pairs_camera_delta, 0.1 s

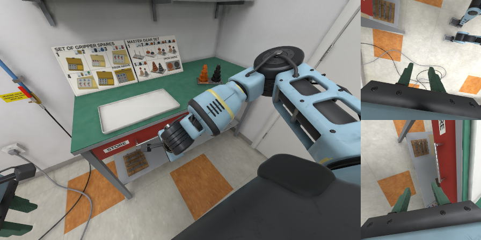R -62 118 515, -26 33 91, -44 -88 20, 54. L -380 243 296, 1 74 68, 51 58 -63, 39. Base. Head -29 43. Camera 1257, 0 -73 -68

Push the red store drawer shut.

done
